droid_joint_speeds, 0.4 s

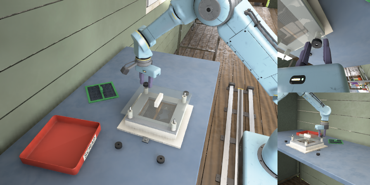R joints 7 44 -16 87 -2 60 65, 612 -165 98, -1 1 -100, 95 -32 -1, 35. Torso joints 488. Base. Camera 337 546 585, 31 -75 -58, -92 -38 0

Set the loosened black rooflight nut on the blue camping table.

[-0.23, 0.05, -0.43, 0.05, 0.37, 0.07, 1.18, 1.00, 0.000, 0.000, 0.000, 0.000]
